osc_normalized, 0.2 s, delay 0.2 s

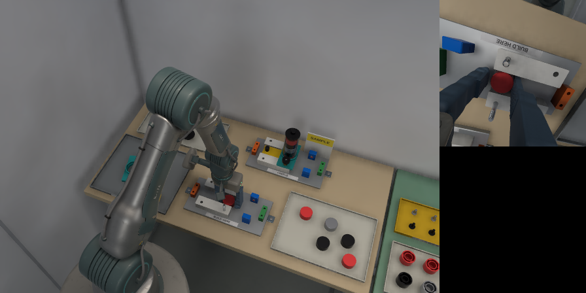R 454 -13 27, 0 -1 -100, -19 98 -1, 44. Base. Camera -148 -421 1261, 50 35 -79, 55 -84 -2

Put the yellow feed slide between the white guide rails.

[-0.002, 0.001, 0.008, 0.000, 0.000, 0.000, -0.18, 0.000, 0.000, 0.000]
